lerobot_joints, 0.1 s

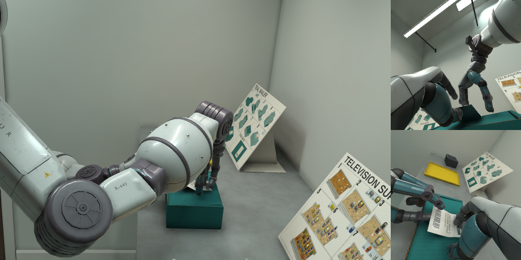R joints 54 29 -44 95 59 -76 -14, 688 -50 917, -9 -5 -99, 54 84 -9, 52, tips 21 22 153, 30 94 155, 5 94 154. L joints 11 15 -39 107 81 43 -64, 619 3 940, 94 -14 -31, -33 -22 -92, 12, tips 20 -35 153, 23 -82 154, 9 -54 93. Torso joints 542. Base. Camera 343 -1080 1439, 27 91 -31, 96 -26 8
{"right_j1.pos": 54.0, "right_j2.pos": 28.6, "right_j3.pos": -44.0, "right_j4.pos": 94.8, "right_j5.pos": 58.8, "right_j6.pos": -76.0, "right_j7.pos": -13.7, "right_grip.pos": 44, "right_thumb_x.pos": 21.4, "right_thumb_y.pos": 21.7, "right_thumb_z.pos": 152.9, "right_index_x.pos": 29.8, "right_index_y.pos": 94.5, "right_index_z.pos": 154.8, "right_middle_x.pos": 5.4, "right_middle_y.pos": 94.2, "right_middle_z.pos": 154.0, "left_j1.pos": 10.9, "left_j2.pos": 15.5, "left_j3.pos": -38.9, "left_j4.pos": 107.3, "left_j5.pos": 80.7, "left_j6.pos": 42.9, "left_j7.pos": -63.7, "left_grip.pos": 10, "left_thumb_x.pos": 20.2, "left_thumb_y.pos": -35.2, "left_thumb_z.pos": 153.0, "left_index_x.pos": 23.1, "left_index_y.pos": -82.2, "left_index_z.pos": 154.5, "left_middle_x.pos": 8.7, "left_middle_y.pos": -53.9, "left_middle_z.pos": 92.7, "t1.pos": 542.1, "forward.pos": 0.0, "left.pos": 0.0, "turn_left.pos": 0.0}

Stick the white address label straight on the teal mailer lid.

{"right_j1.pos": 54.2, "right_j2.pos": 28.2, "right_j3.pos": -44.4, "right_j4.pos": 93.6, "right_j5.pos": 58.7, "right_j6.pos": -76.6, "right_j7.pos": -13.7, "right_grip.pos": 48, "right_thumb_x.pos": 21.5, "right_thumb_y.pos": 21.6, "right_thumb_z.pos": 152.9, "right_index_x.pos": 30.0, "right_index_y.pos": 94.5, "right_index_z.pos": 154.9, "right_middle_x.pos": 4.0, "right_middle_y.pos": 104.5, "right_middle_z.pos": 157.1, "left_j1.pos": 11.0, "left_j2.pos": 15.4, "left_j3.pos": -38.8, "left_j4.pos": 107.3, "left_j5.pos": 80.9, "left_j6.pos": 42.7, "left_j7.pos": -63.9, "left_grip.pos": 10, "left_thumb_x.pos": 20.4, "left_thumb_y.pos": -34.7, "left_thumb_z.pos": 152.9, "left_index_x.pos": 23.0, "left_index_y.pos": -82.1, "left_index_z.pos": 154.4, "left_middle_x.pos": 8.6, "left_middle_y.pos": -53.9, "left_middle_z.pos": 92.4, "t1.pos": 541.4, "forward.pos": 0.1, "left.pos": -0.1, "turn_left.pos": 0.0}
